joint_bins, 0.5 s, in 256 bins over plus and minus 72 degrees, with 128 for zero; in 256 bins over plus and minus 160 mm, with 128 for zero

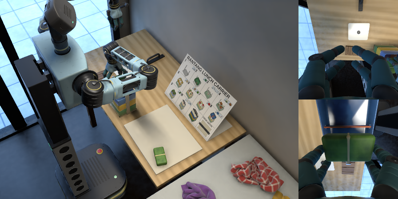R joints 78 5 -99 104 -104 84 100, 312 71 998, 0 0 -100, -100 -1 0, 93, tips 19 -54 132, 19 55 132, -19 48 133, -19 -48 133. L joints 104 65 -98 104 -84 93 -50, 465 305 1146, 0 0 -100, 2 -100 0, 14, tips 19 15 131, 19 -15 131, -19 -15 131, -19 15 131. Torso joints 831. Base. Camera -182 -1055 2312, 34 53 -78, 84 -54 0

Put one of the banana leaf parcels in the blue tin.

126 128 125 126 125 125 126 178 128 128 128 128 128 128 128 128 128 128 128 128 128 128 128 128 128 128 128 32 128 128 128 128 128 128 128 128 128 128 128 128 128 128 128 128
